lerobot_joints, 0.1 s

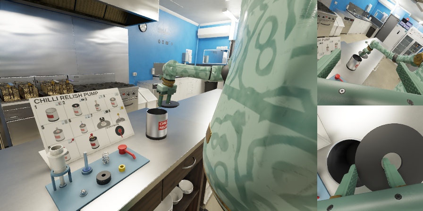R joints -3 55 5 98 78 -102 -112, 371 -534 190, 19 -14 -97, -55 -83 1, 48. L joints 57 43 -35 89 -67 82 -62, 478 139 556, -2 -100 -7, -94 -1 35, 110. Torso joints 583. Base. Camera 165 282 422, 27 -92 -28, -96 -29 3
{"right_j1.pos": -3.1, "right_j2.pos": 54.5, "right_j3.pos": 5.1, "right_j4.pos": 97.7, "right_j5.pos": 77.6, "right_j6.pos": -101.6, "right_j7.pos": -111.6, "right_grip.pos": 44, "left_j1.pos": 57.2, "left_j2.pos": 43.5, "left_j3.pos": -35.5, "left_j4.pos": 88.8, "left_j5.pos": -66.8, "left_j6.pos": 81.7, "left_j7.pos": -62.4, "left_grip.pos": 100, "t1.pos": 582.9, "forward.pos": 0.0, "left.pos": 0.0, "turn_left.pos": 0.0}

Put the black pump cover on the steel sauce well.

{"right_j1.pos": 2.0, "right_j2.pos": 53.3, "right_j3.pos": 1.0, "right_j4.pos": 96.5, "right_j5.pos": 76.3, "right_j6.pos": -102.8, "right_j7.pos": -109.7, "right_grip.pos": 35, "left_j1.pos": 57.1, "left_j2.pos": 43.5, "left_j3.pos": -35.4, "left_j4.pos": 89.0, "left_j5.pos": -66.8, "left_j6.pos": 81.6, "left_j7.pos": -62.3, "left_grip.pos": 100, "t1.pos": 582.9, "forward.pos": 0.0, "left.pos": 0.1, "turn_left.pos": 0.0}
